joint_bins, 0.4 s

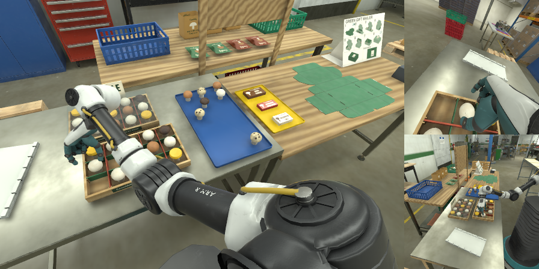R joints 50 -7 65 33 -99 -40, 591 -44 937, -22 13 -97, 51 86 0, 41, tips 15 8 124, 15 86 125, 7 44 74, -10 40 66, -21 39 59. Torso joints 369. Base. Head -43 46. Camera 65 -51 1471, 49 -48 -73, -68 -73 2

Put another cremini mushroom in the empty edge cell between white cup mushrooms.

129 128 126 128 129 128 109 128 128 128 128 128 128 128 128 128 128 128 128 128 128 128 128 108 80 155 128 128
